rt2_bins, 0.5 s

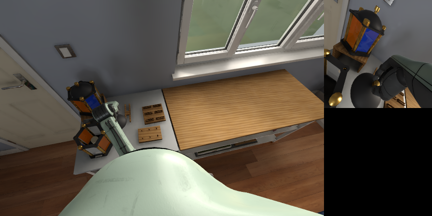R 581 210 947, 0 -1 -100, 100 4 0, 13, tips 20 37 148, 30 69 150, 8 68 150, -13 50 69. Base. Camera 101 -13 1667, 56 -10 -82, -18 -98 0

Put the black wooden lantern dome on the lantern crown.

0 126 182 178 128 128 128 255 128 128 128 128 128 128 128 128 128 128 128 128 128 128 128
